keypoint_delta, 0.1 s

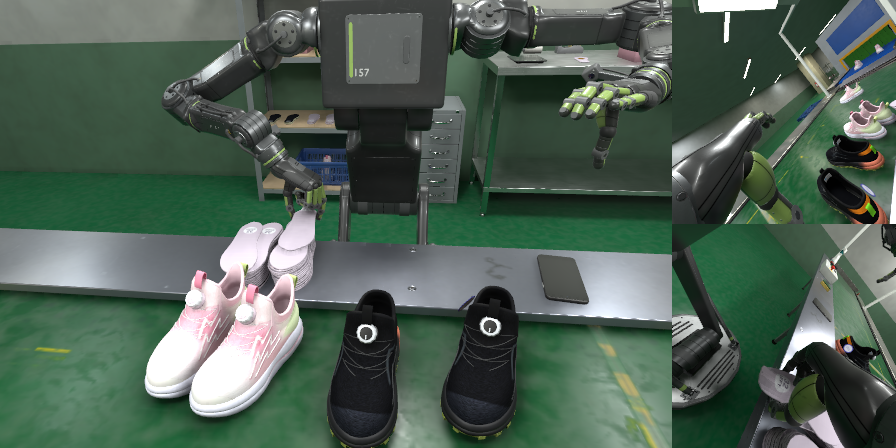R -82 453 920, -1 100 -6, 99 1 -14, 27, tips 15 18 124, 15 76 126, 6 44 71, -10 41 63, -21 39 57. L 354 218 636, -50 77 -39, 62 63 46, 96, tips 15 36 106, 21 -130 107, 4 -130 108, -13 -131 104, -31 -124 84. Camera 513, -1 46 89, 100 3 0

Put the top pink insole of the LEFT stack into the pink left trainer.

R501499505507501511496501512t500503499i501497499m500500499r500500500l500500499 L500500500500500500500500500t500500500i500500500m500500500r500500500l500499499
